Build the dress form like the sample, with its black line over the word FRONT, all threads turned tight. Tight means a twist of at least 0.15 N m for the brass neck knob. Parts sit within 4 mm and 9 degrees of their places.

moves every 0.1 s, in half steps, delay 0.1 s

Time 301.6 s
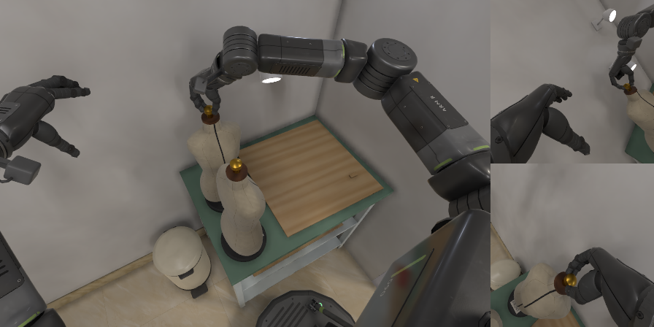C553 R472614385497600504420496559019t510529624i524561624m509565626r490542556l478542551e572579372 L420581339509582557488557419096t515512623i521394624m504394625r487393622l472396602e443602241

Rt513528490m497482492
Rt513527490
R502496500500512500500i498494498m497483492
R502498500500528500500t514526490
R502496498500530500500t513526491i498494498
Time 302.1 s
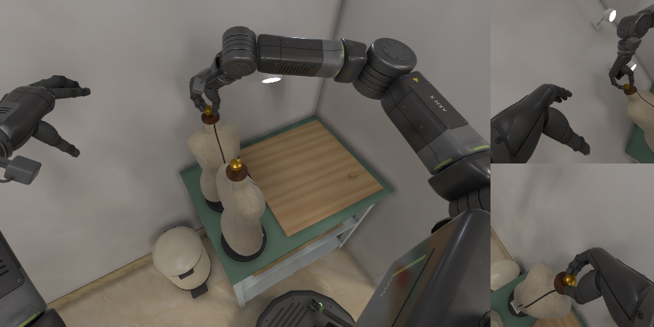C553 R472614385498600504423496563020t512529624i524562624m507565626r490543556l478542551e571579372 L420581339509582557488557419096t515512623i521394624m504394625r487393622l472396602e443602241

R502496498500518500500
Rt513528489i498492497
hold
hold
R502496498500512500500t513530488i498491497m499482492
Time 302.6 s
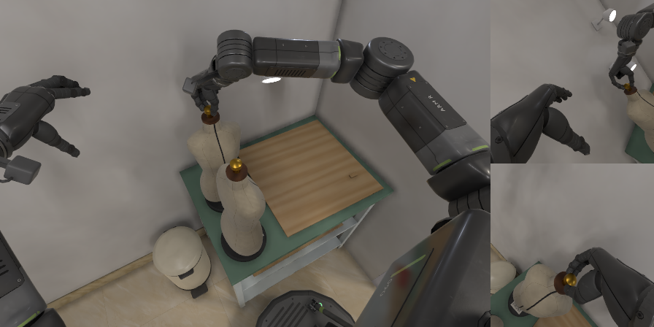C553 R472614385498600504430496571020t513529624i524562624m507565626r490543556l478542551e569578371 L420581339509582557488557419096t515512623i521394624m504394625r487393622l472396602e443602241

R502496500500526500500m499481492
R502496500500528500500
Rt499522491i499491497m498480490
Rt490512496i499494498m499485494
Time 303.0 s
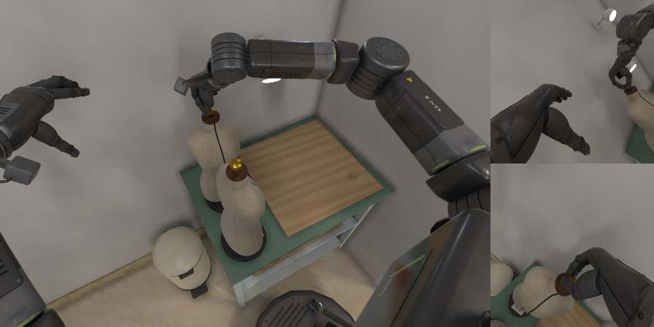C553 R471614385498600504439496579000t529547618i522557623m507561625r490543556l478542551e567578370 L419581339509582557488557419096t515512623i521394624m504394625r487393622l472396602e443602241

Rt491504500i500494499m499490496
Rt491502500i500495499m500492497
Rt491499501m499493497
Rt491495503i500496499m500495498
